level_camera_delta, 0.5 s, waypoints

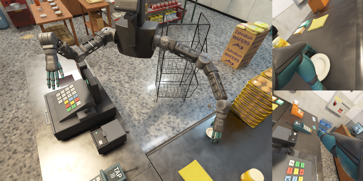R -451 622 700, 1 100 -1, 15 -1 -99, 28, tips 55 104 74, 26 141 100, 5 154 102, -18 145 98. L 538 1014 552, 0 100 -2, 29 2 96, 96, tips 15 22 118, 21 -115 119, 5 -116 120, -12 -116 116. Base. Camera 1861, 0 72 69, 100 0 0

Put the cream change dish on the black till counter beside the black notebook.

R500501501499500500501t501500500i501503496m500499501r500500500 L499492501502500500500t500493504i500510505m499507505r500507504 B500500500
